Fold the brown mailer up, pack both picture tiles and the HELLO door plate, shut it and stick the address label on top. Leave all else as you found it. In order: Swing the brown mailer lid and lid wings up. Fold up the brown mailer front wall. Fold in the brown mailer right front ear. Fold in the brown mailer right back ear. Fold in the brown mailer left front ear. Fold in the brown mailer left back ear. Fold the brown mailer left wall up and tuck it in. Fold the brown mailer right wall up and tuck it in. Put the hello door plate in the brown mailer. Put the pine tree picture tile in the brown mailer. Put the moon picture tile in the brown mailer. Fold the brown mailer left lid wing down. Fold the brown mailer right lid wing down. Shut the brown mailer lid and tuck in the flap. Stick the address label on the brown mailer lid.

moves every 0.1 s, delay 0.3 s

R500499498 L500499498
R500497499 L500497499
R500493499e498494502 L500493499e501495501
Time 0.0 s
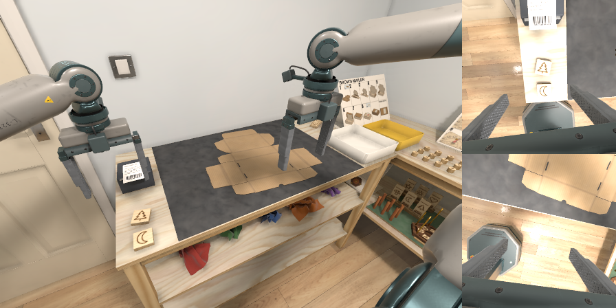C533 R548577361500600500587500550128e620498318 L425590350500600500586500550128e377542282 E470533

R499487499e498487502 L500487499e501489501
R499480498e498480502 L500480498e501482501
R500475498e498476502 L500475498e501477501
R500469498e498473501 L499469498e501473501
R500467499e498472501 L500468499e502472501
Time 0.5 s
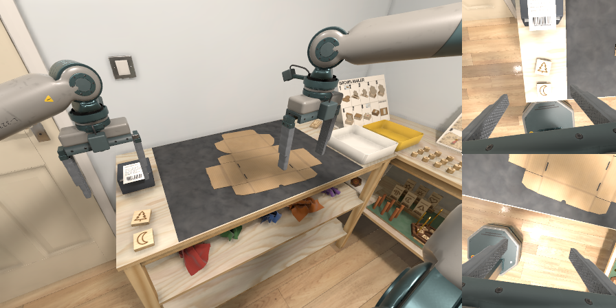C533 R548577361500600500586500550128e620498318 L425590350500600500586500550128e377542282 E470533

R500469498e498472501 L500470499e502473501
R500472498e498473502 L500473499e501474501
R500472498e498473502 L499472498e501474501
R499474499e498473502 L499473498e501475501
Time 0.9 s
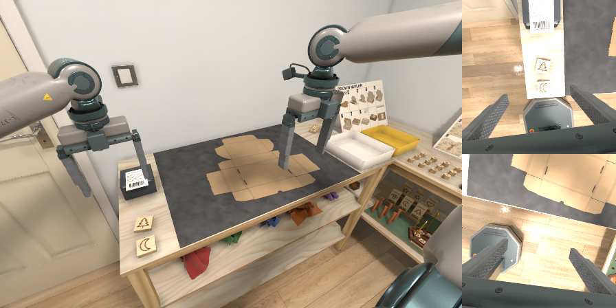C533 R548576361500600500586500550128e620498318 L425589350500600500586500550128e377542282 E470533

R499474498e498474502 L500473498e501475501
R499474498e498474502 L500474498e501476501
R500474498e498475502 L500475499e501476501
R500474499e498475502 L500475499e501476501
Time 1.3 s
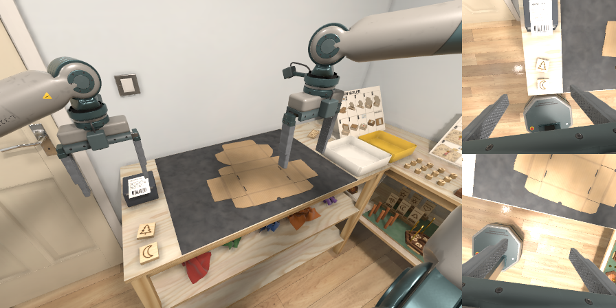C533 R548575361500600500586500550128e620498317 L425589350500600500586500550128e377541282 E470533

R500474499e498475502 L500475498e501477501
R500474498e498475502 L500474498e501477501
R500474498e498475502 L499474498e501476501
R500475498e498475502 L499474498e501476501
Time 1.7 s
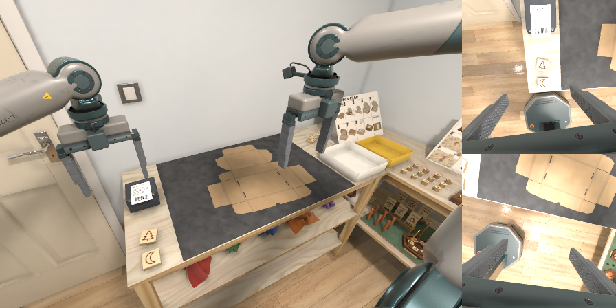C533 R548576361500600500586500550128e620497317 L425589350500600500586500550128e377541282 E470533

R499476498e498475503 L499476498e501477501
R499475498e498475503 L500475499e501477501
R499476498e498475503 L500477499e501477501
R500480499e499477504 L500480499e501479501
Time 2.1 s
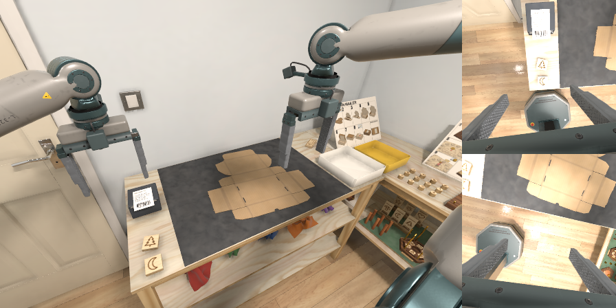C533 R548575361500600500586500550128e620497317 L425589350500600500586500550128e377541282 E470533

R500487498e498484504 L500487498
R500493498
hold
hold
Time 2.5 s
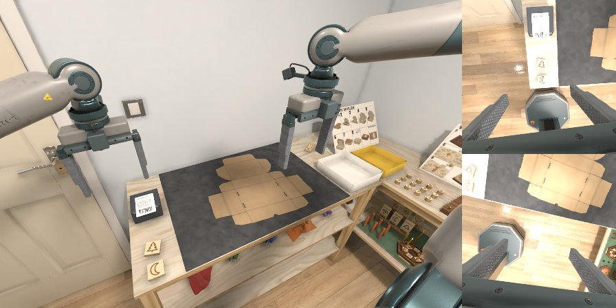C533 R548576361500600500586500550128e620498318 L425590350500600500586500550128e377542282 E470533

hold
hold
B500499500
B502495500
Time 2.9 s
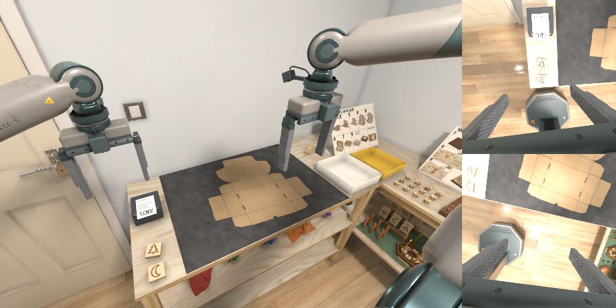C533 R548577361500600499586500550128e620498318 L425591350500600500586500550128e377543282 E470533

B504489499
B506481499
B509474498
B511466498
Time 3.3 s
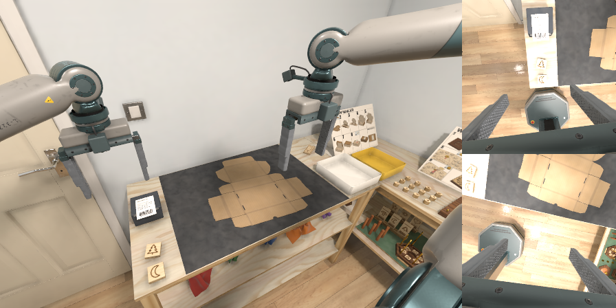C533 R548577361500600500586500550128e621498318 L425590350500600500586500550128e377543283 E470533

B513460497
B515454497
R501499499 B517450496
B518445496
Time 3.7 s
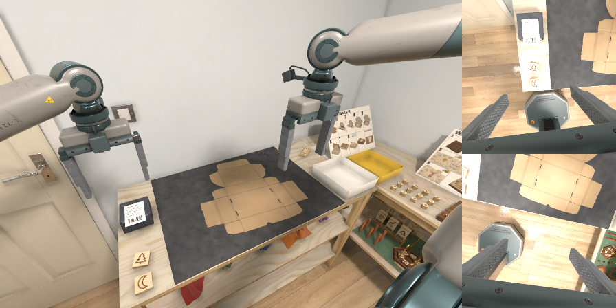C533 R548577361500600500586500550128e619498317 L426591350500600500587500550128e376543281 E470533

B520441496
B521438496
B521436495
B522434495
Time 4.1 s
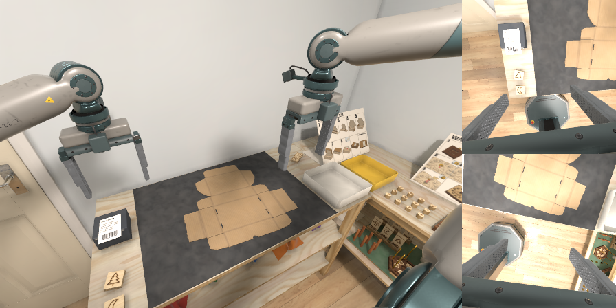C533 R548577361500600500586500550128e618498316 L425591350500600500586500550128e375542280 E470533

B522433496
B522434496
B521435495
B521437495
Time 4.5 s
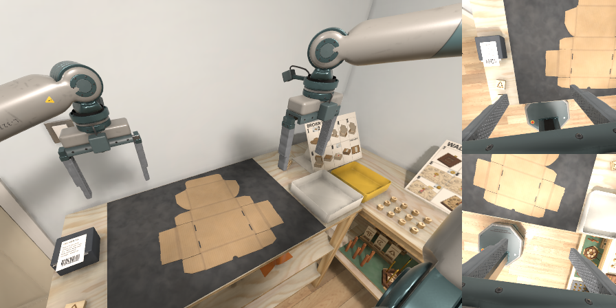C533 R548577361500600500586500550128e620498318 L425591350500600500586500550128e377542282 E470533

B520440496
B519444496
B518448496
B516453497
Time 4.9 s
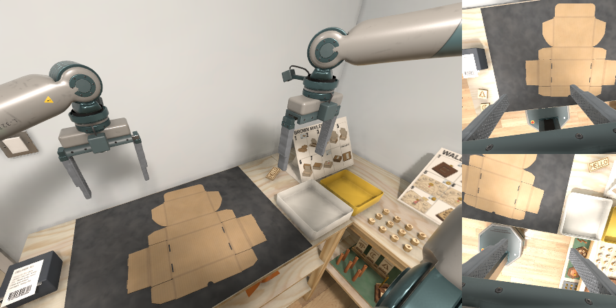C533 R547577361500600500586500550128e618498315 L425590350500600500586500550128e374542279 E470533

B514458497
B512464498
L499498497 B510471498
B507478499
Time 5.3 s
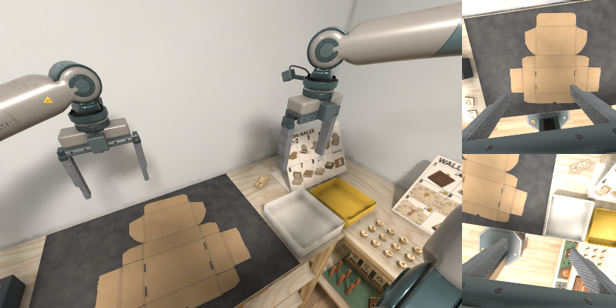C533 R547577361500600499586500550128e618498315 L425591349500600500586500550128e375542280 E470533

B504486499
B502493499
hold
hold
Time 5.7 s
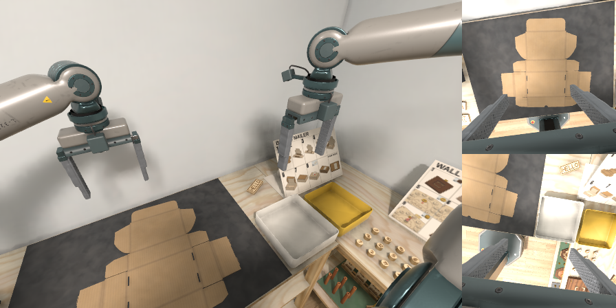C533 R547577361500600499586500550128e619498316 L425590349500600500586500550128e375542280 E470533

hold
hold
hold
hold
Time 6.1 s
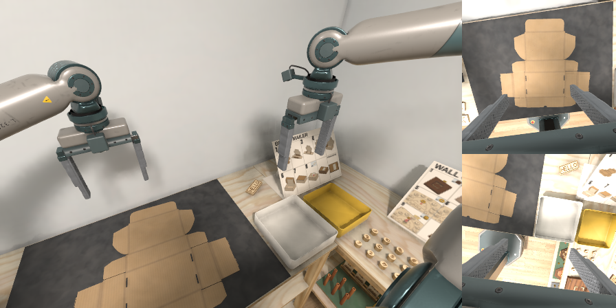C533 R547577361500600500586500550128e620498318 L425590350500600500586500550128e377542282 E470533

hold
hold
E504503
E524515
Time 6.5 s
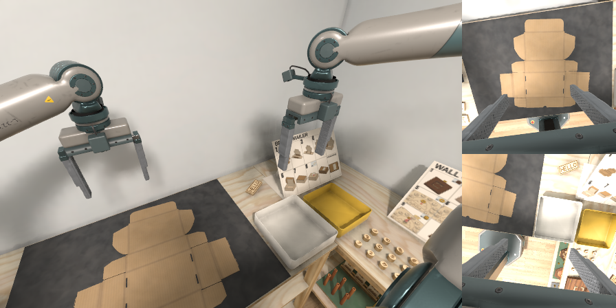C533 R548577361500600499586500550128e620498318 L425590350500600500586500550128e377542282 E470533

E554534
E583552
E597561
E589557
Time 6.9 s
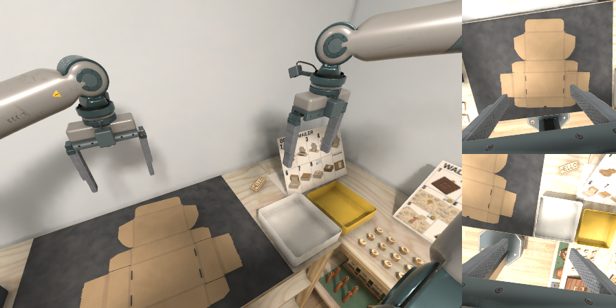C535 R554577359500600500589500546128e624497312 L431590353500600500589500546128e380542288 E473535

E562540
hold
hold
hold
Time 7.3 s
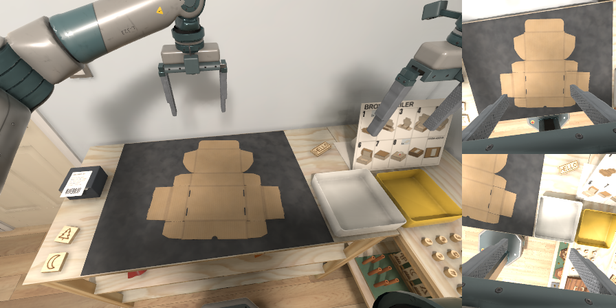C549 R598572333500600500599500510128e646493263 L482585373500600500599500510128e410537331 E495549

hold
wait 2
R505501494503499504500 L499503499496493493500e490501498
R510504490505498507500 L500508500492485485500e478508496
R515506486503495504500 L500513501485473475500e462526493
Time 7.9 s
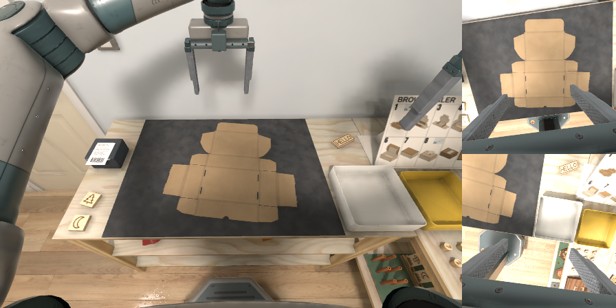C552 R606571326500600500600500502128e648492253 L493584375500600500600500502128e418536339 E499552

R515506485499492498500 L501516502480465469500
R512504488497491495500 L499518505474459466500
R507503491497492496500 L497518507471457466500
R506502493499494499500 L497516508467457468500
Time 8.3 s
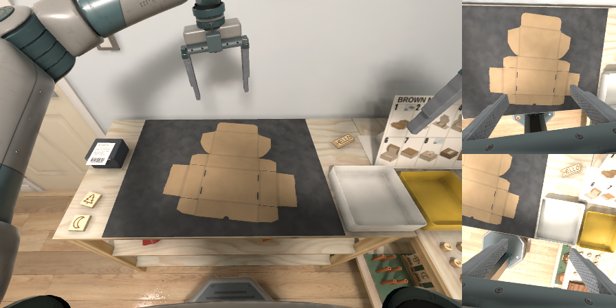C552 R609573323494600504600506505128e655501247 L493587375515599493597486518128e411539338 E499552

R507502493500495499500 L499513507465459471500
R510502492495494490500 L500511507466464475500
R511501491489491479500 L499509506469469478500
R509499493486491474500 L496508507471474481500
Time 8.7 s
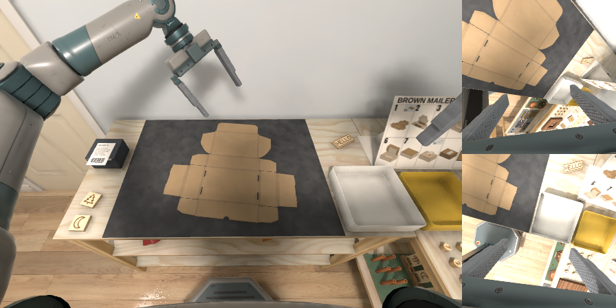C552 R613575320498600500599502515128e657504245 L494594377559578482564468570128e395560331 E499552

R502499496494496489500 L493508507474478483500
R498500498503502507500 L495507506476481486500
R499502497510507521500 L499505503478483487500
R501502496511507522500 L503503501478484488500
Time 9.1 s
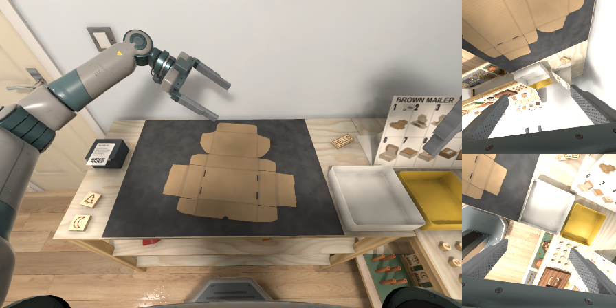C552 R616576318517598491596486525128e649493253 L493597380585551486522490597128e384577323 E499552

R503502496504501509500 L500505502476484487500
R504500497494494491500 L496507505474484486500
R504498497487489479500 L492508507473484485500
R504497496482485471500 L490509507468483484500
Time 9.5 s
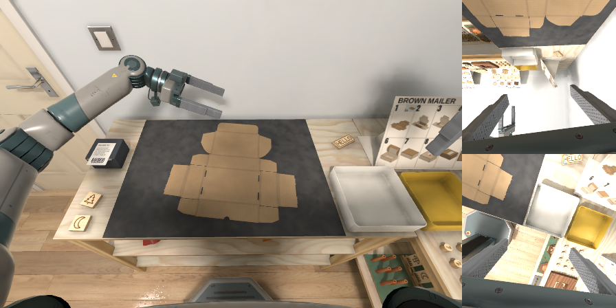C552 R616576317502600498598499519128e657505244 L492600382594533494501517599128e381586316 E499552

R510496493479481464500 L492510505461481481500
R511498492483485473500 L495510503455480478500
R505501494497498499500e499503504 L494512502451480476500
R499504496510509521500 L494512501454482478500
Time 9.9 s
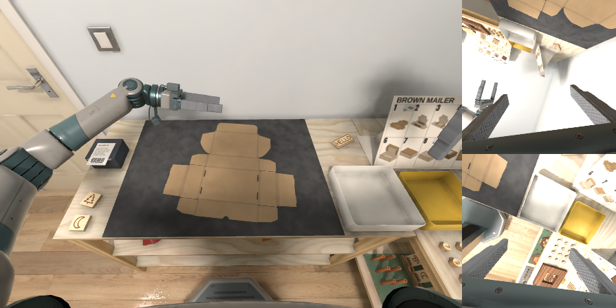C552 R618576317520597487594485530128e649492254 L491603385599516505488550586128e378595309 E499552

R499504497515511529500 L498509498463487482500
R498503498514508526500 L500506497472491487500
R495502501512505522500 L497507499476493489500
R493501504511505520500e533568471 L494509501478494490500
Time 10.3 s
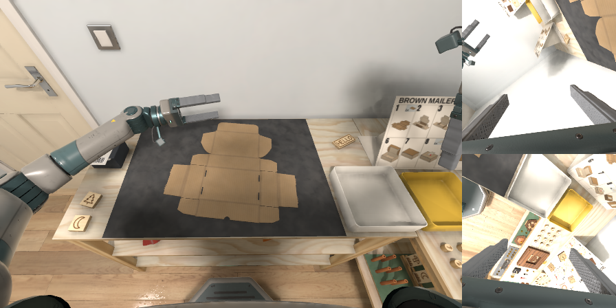C552 R621575314532593481589477539128e646487258 L489607385597497526492591540128e376604298 E499552

R493500503509503516500e527566481 L495507500482495491500
R496500501505502510500
hold
hold
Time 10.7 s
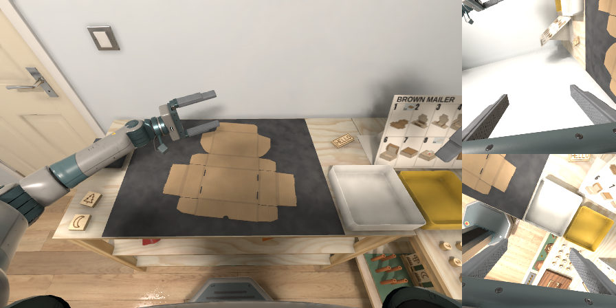C552 R619577316501600495596500529128e659509244 L488609386593493537504600508128e372608295 E499552

L498499499500500500500
R498498498
hold
hold
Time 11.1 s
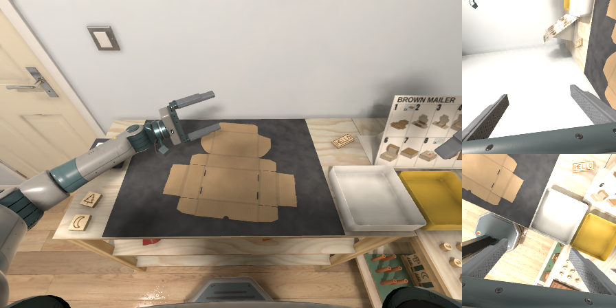C552 R618577316492600500596508528128e663521242 L487611386591492540509600499128e372609293 E499552

hold
R499498497 L499498498
R499498496
hold
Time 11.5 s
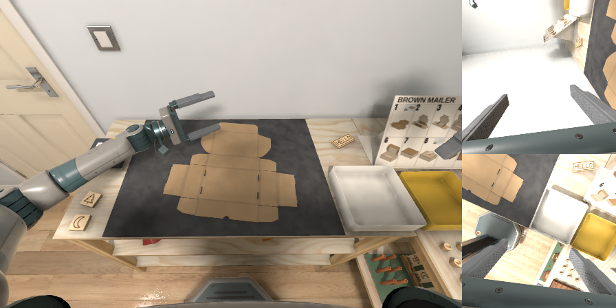C552 R618577316493600500596507527128e663520241 L487611386591493540509600499128e372609293 E499552

hold
hold
R499499499503500504500e502509495 L499500498495499498500
R498499500506500508500e504517487 L498502498490498496500
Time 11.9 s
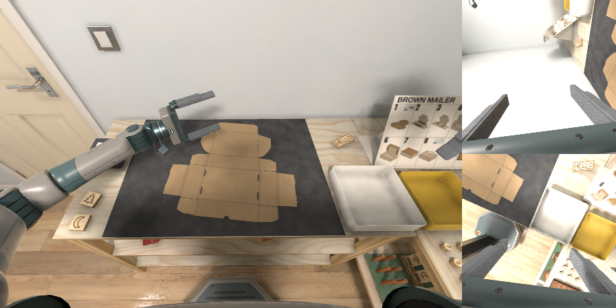C552 R618577315493600500596507527128e663521241 L487610386591493540508600499128e372609293 E499552

R497500501508500512500e504517479 L498504497487497495500
R497500501508500512500e500503475 L498504496487497495500
R497499501508500512500e497493473 L497504496487497495500
R496499500507500512500e495487473 L497505497486497495500
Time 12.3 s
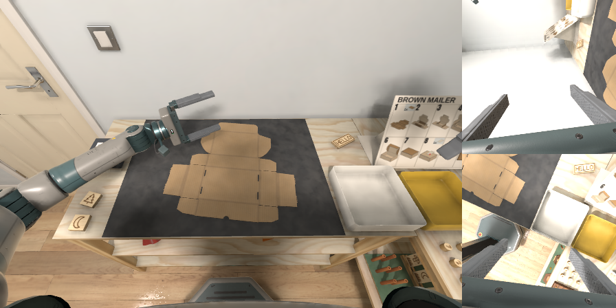C552 R618577316488599502596510528128e664524238 L487611385591493541511599494128e371608292 E499552

R496498501507500512500e495488474 L497505497486497494500
R498499501507501511500e494488477 L498505497485497495500
R502501499503503498500 L498509493479496497500
R507502496498505482500e503504514 L498513489471496500500
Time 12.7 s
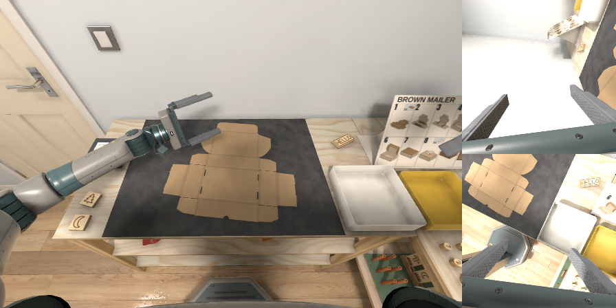C552 R617577317475596511593521529128e663522229 L486612385589494545516597480128e369608291 E499552

R510504495494508472500e509519534 L496518485464495501500
R515507494496511479500e507519521 L493519485461492497500
R517514493498511490500 L494518484459487491500
R512530496499496494500 L496516481456482484500
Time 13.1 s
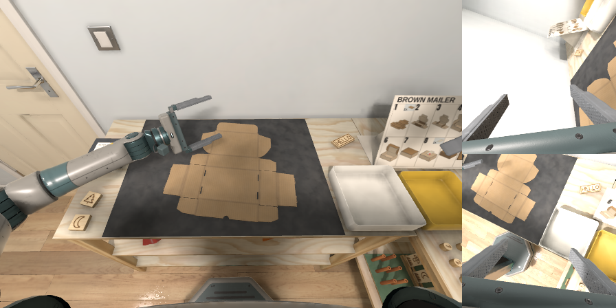C551 R618578317473595516594522528128e661519225 L486616383587503550523587456128e366603292 E499552

R502544506499478493500 L496515477453478480500
R484550524502469496500 L496518474451475482500
R468546538504470501500 L496522472450473487500e504507499
R460537544506475503500 L497523469453471495500e509492518
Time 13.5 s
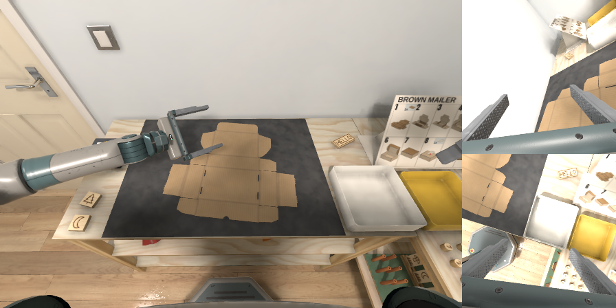C552 R623582315494599514598504519128e663523228 L485622377580521556539553424128e361592293 E499552

R458530543507478502500e497584561 L496522466456469502500e517476538
R460525540506481500500e489577560 L494520465463468509500e528465555
R461522537505483500500e483566559 L492518465468468515500e543458567
R461521536503485500500 L490516465473469520500e557454573
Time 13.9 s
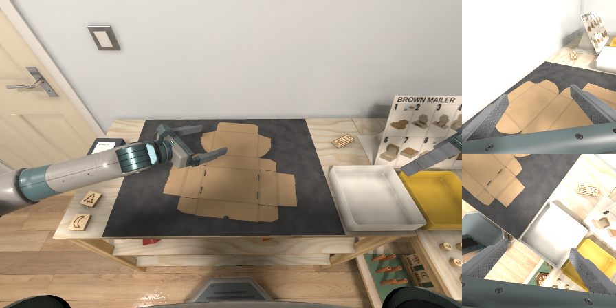C552 R615599326490599514585501552128e667543245 L484629368566543561569496428128e362596292 E499552

R458522539502485500500 L490512469479471522500e565464567
R454524543501486499500 L491509474485476521500e566473554
R451525546500486499500e459541566 L493505483492484516500e548484535
R449525547499487498500e457529564
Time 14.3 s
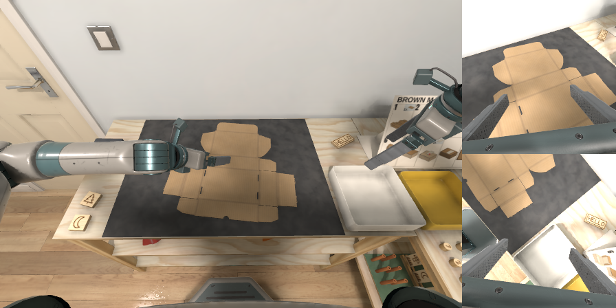C552 R601608340486598517572498570128e662568266 L482637356534575556593483466128e374584312 E499552

R449524546498489497500e457513562
R449523546497490496500e454508561
R450523546496492495500e452500560
R452524547496493494500e447497559
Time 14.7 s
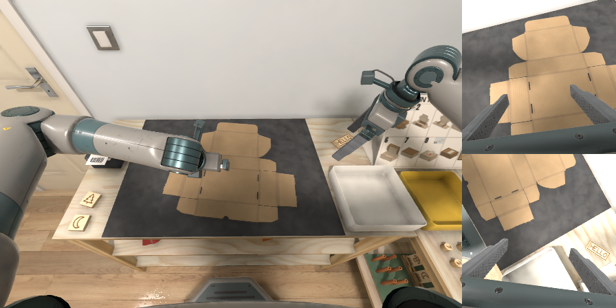C552 R584617356484598514558498581128e647583288 L479639349506586550599499489128e391577326 E499552

R453523547496494492500
R454522546496495491500
R459519539496496492500e442491545
R468514530497498493500e454486535
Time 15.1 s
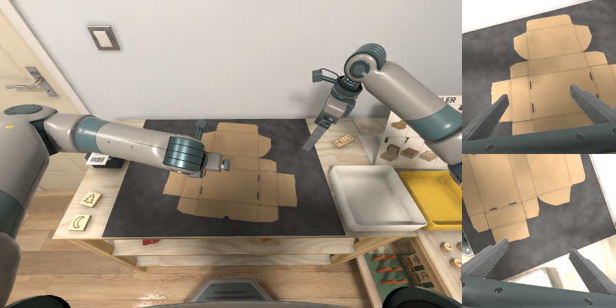C552 R567626373488599506549500587128e631584309 L479639349505587550599500490128e392576327 E499552

R483508518499499495500
R493503507
R500500501
hold
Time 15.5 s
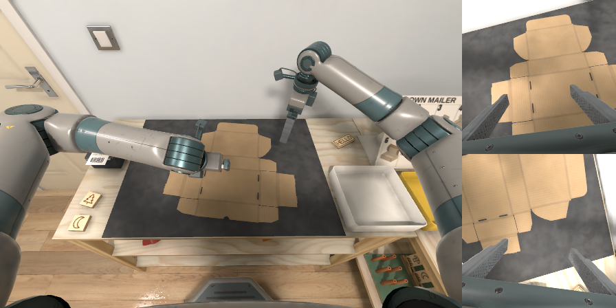C552 R552634387498600500543501590128e611582326 L480639348505587550599500489128e393576326 E499552

hold
hold
hold
hold
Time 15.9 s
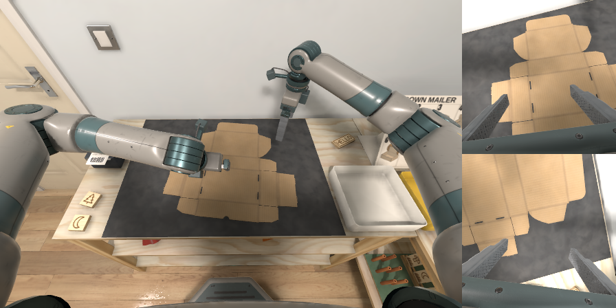C552 R550634389500600500543500590128e608580328 L479639348505587550599500489128e392576327 E499552

R500499500
hold
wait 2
R487508505 L512509494504500499460
R473518512499499501500 L524520489508500499460
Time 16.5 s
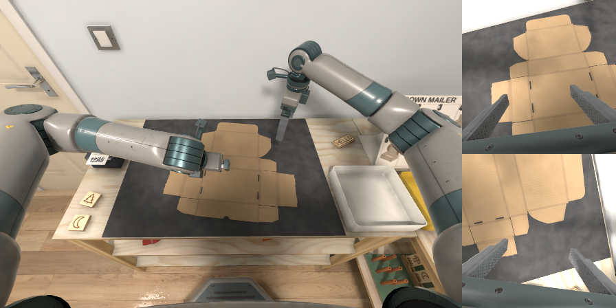C552 R551634390500600500543500590128e608580328 L479639349505587550599500489128e392576327 E499552

R460529518 L533534484512500499460
R457536522498498501500 L533541484514500499500e542548498
R460542523 L526547485515500498500e534549491
R467545523499499501500 L517549487516500498500e523546485
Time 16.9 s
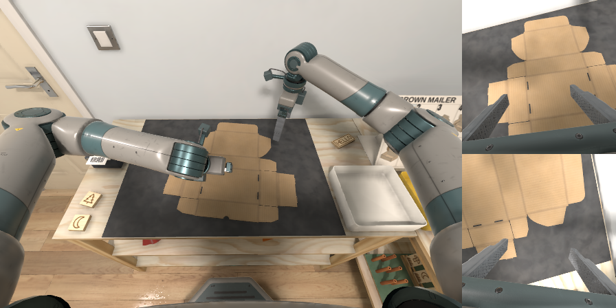C552 R547637392500600500543500590128e604582330 L483642347506585553599500489128e396581327 E499552

R479548521 L507549490515500498460e513542481
R490549520 L502545492514501498460e507535481
R498546516 L500534495509501499460
R501539513 L500522497505501499460
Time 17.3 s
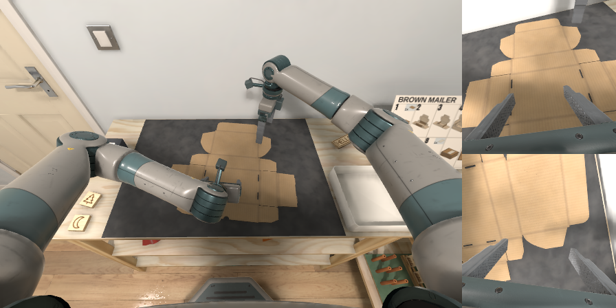C552 R533652400499600496541504591128e586586334 L493658342507574567599500490088e409598325 E499552

R502524508 L500512499502500499460
L500509499500500500483
L500506499500500500500
L500506499
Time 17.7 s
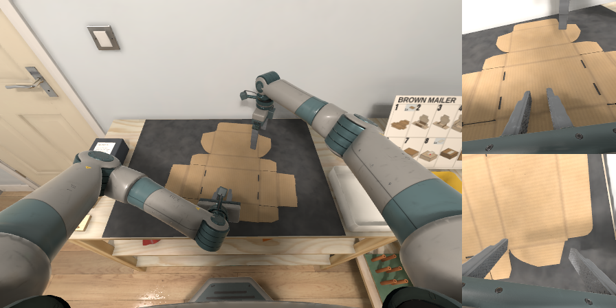C552 R530668406498600496541505591128e574590335 L494671341508564576599500489017e412608319 E499552

L500506499
L499508499
L499510499
L499512498
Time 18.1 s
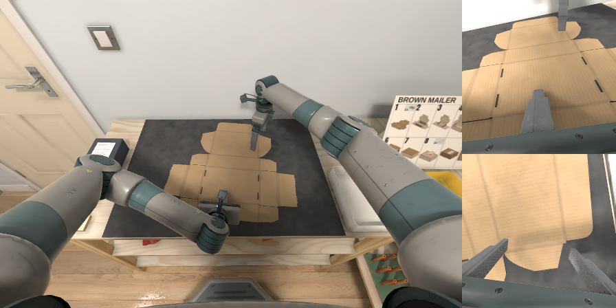C552 R531671407498600497541504591128e573591335 L494674341508564576599500489000e412610318 E499552

L499513498
hold
L498513498
hold
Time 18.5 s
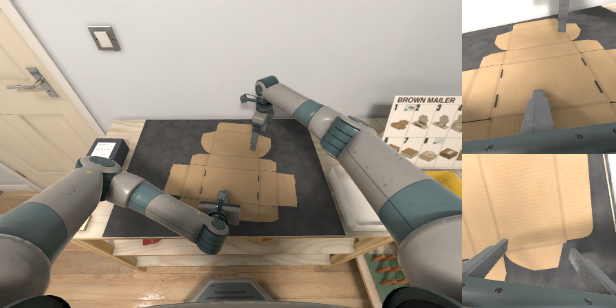C552 R531671408498600497541503591128e573591336 L494675342509562578599499490000e412611318 E499552

hold
hold
hold
R500499501
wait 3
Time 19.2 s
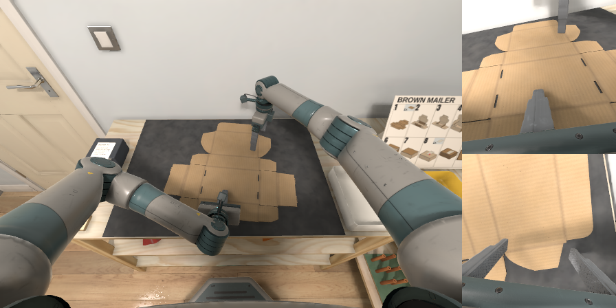C551 R531671408498600497541503591128e572591336 L494675342509562578599499489000e412611318 E499552

R499507498500499500500
R498515497
R498517497
R498512498
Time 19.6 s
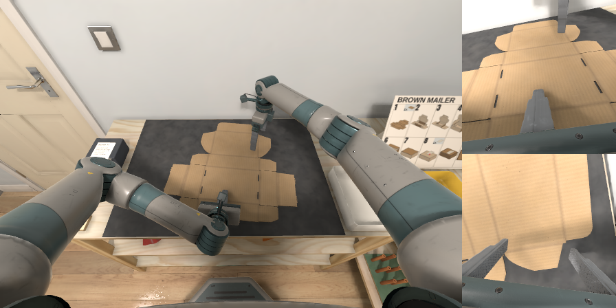C551 R531671408498600497541503591128e572591336 L494675342509562578599499489000e412611318 E499552

R499507499
R499506498
R500504496
R499502492
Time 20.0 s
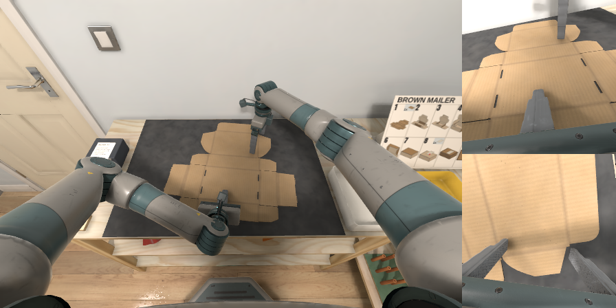C551 R530676408498600497540504591128e570593336 L494675342509562578599499489000e412611318 E499552

R499501489
R499501489499500500500
R500501492
hold
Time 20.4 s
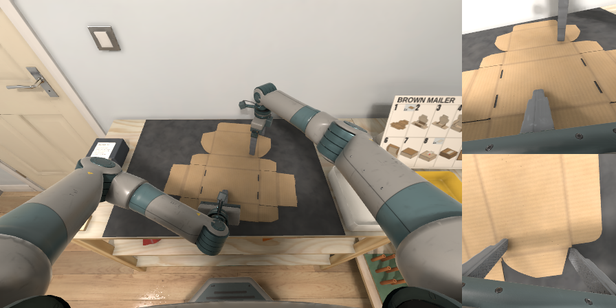C551 R530677406499600498540502592128e571594335 L494675342509562578599499489000e412611318 E499552

hold
hold
R498497495499500505500
R498493495499500509500
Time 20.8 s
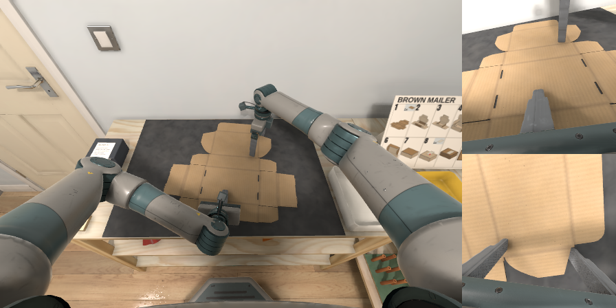C552 R530677405499600498540502591128e574595334 L494674342509562578599499489000e412611318 E499552

R498489495500500513500
R498487495500500514500
R497486495500501516500
R497485496499502517500
